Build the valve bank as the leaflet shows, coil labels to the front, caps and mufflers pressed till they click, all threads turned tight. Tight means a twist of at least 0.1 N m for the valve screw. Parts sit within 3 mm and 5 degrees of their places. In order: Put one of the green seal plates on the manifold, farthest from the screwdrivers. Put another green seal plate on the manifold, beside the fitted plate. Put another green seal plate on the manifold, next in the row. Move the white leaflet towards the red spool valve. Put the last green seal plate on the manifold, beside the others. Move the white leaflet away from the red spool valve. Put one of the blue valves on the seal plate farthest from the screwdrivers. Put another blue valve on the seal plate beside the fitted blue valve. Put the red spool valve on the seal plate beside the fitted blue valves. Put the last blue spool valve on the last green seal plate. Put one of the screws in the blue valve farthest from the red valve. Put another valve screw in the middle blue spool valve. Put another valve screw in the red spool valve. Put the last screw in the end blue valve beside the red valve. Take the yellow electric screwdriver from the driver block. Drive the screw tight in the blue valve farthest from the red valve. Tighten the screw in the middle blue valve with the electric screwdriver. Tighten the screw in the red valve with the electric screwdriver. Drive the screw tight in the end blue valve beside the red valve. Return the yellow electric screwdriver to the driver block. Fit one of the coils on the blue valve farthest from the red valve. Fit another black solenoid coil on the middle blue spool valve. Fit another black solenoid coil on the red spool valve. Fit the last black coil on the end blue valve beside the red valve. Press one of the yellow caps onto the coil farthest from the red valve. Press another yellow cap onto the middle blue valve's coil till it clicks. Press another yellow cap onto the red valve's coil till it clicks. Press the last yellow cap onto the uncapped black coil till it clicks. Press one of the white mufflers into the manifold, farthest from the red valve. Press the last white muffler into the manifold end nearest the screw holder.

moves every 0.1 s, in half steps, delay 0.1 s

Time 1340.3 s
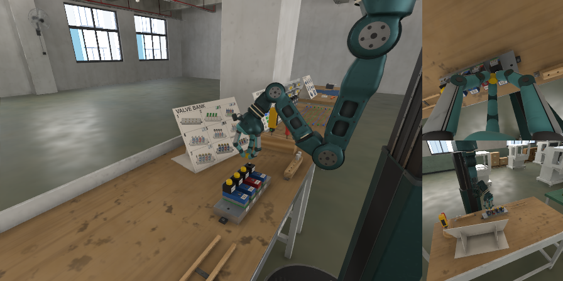C522 R535586436498600503600502504015t500486652i514508652m486508652e595572410

R504520502
R498512501502500499500
R500504500
hold
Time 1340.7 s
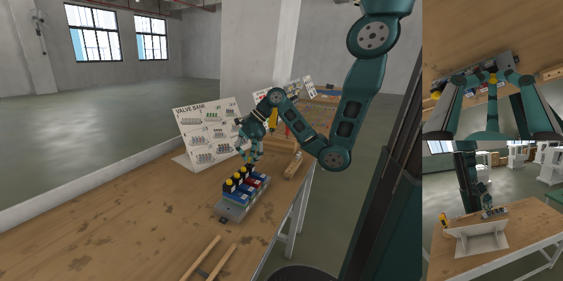C522 R537590436500600503600500504015t500486652i514508652m486508652e599572408

hold
hold
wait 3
R500502500
R502504499
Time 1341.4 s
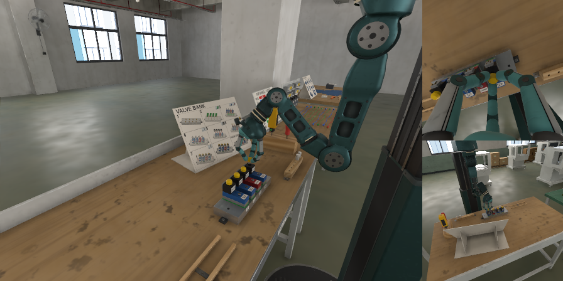C522 R537590436500600504600500504015t500486652i514508652m486508652e599572407

R502508499
R500508500
R500508500
R500508500501500502500
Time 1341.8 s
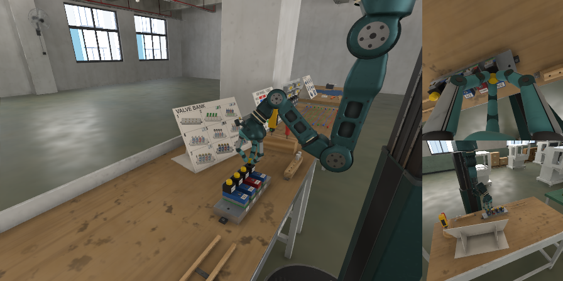C522 R537591436500600504600500504015t500486652i514508652m486508652e600572407

R500510500
hold
R500504500
hold
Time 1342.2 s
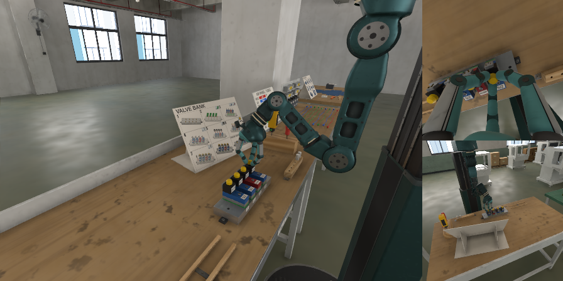C522 R537592436499600504600501504015t500486652i514508652m486508652e602572406

R500500500
hold
hold
R500500500t500509495i487493493m513494493
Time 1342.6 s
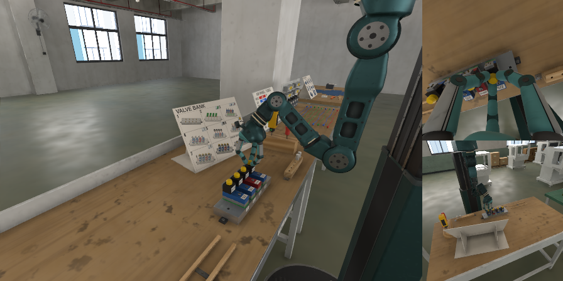C522 R537593436499600504600501504015t500486652i514508652m486508652e602572406

R500504500t500516491i478488486m522489486
R500506500t500521488i473485481m527486481
R500508500m527486481
R500508500m527485481
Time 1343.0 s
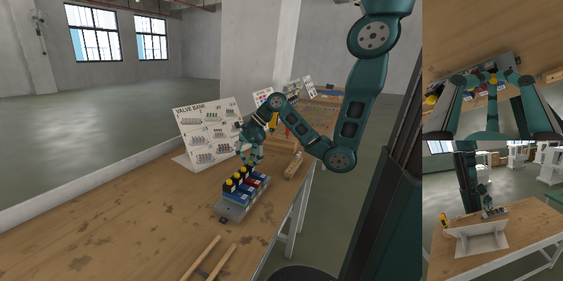C522 R537593436499600504600501504013t500487651i513507651m486508651e602572406

R500510500i474486481m527485481
R500512500i474486481m527486481
R500514500
R500516500
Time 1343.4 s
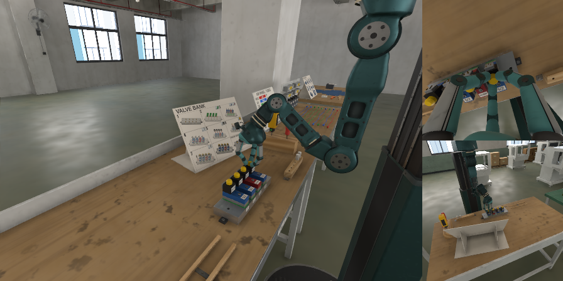C522 R537594436498600504600501504013t500487651i513507651m486508651e603572405

R500518500i474486481m527486482
R500522500
R500524500
R500528500
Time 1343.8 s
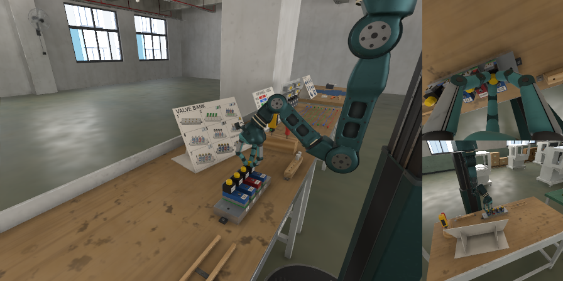C522 R537594436498600505600502504013t500487651i513508651m486508650e603572405

R500528500498500497500
hold
hold
R500526500t500515492i479488487m520488488
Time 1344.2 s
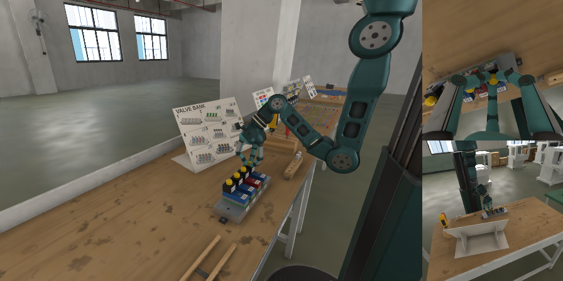C522 R537594436497600504600503504013t500487651i513508651m486508650e603572405

R500524500t500505498i493496497m507496497
R500522500t500499500i500500501m500500501
R500520500i501500500m499500500
R500514500t500498500i501501500m499501500
R501508502t500497500i502501500m498501500
